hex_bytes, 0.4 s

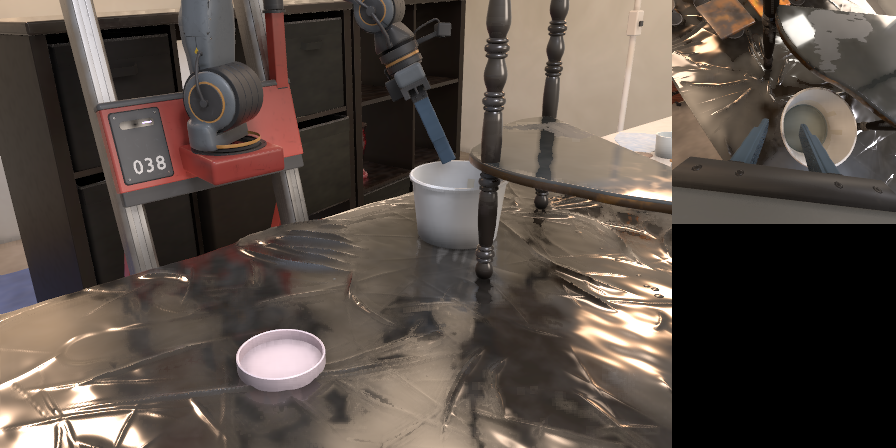R 186 285 1050, 41 90 -14, -11 -11 -99, 57. Camera 412, -1 37 93, 100 4 0

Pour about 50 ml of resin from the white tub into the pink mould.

81E82FA4E7FF7FA7FBADF
